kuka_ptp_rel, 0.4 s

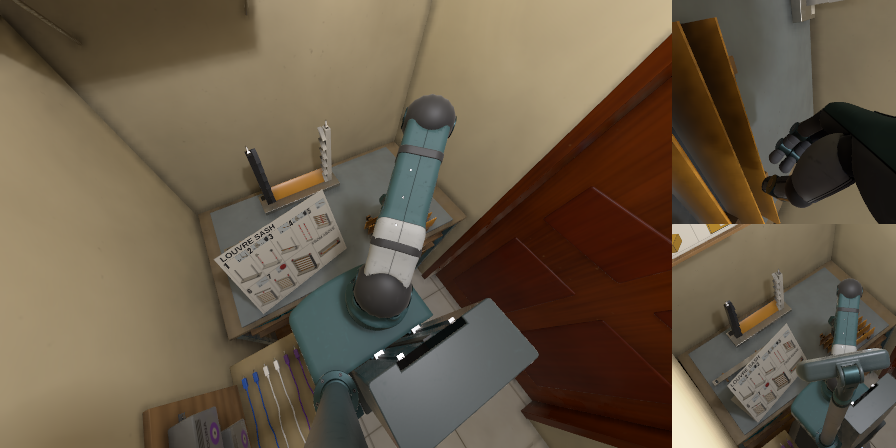R joints 47 53 129 -51 -61, 370 -364 884, -10 -66 -74, 99 -4 -10, 14, tips 15 32 125, 24 61 125, 6 61 125. Torso joints 759. Base. Camera -2 140 1695, 45 -25 -86, -49 -87 0

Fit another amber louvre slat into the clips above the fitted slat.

PTP_REL {A1 -0.29, A2 4.99, A3 -2.86, A4 -2.35, A5 -0.51}
GRIP(13.4)
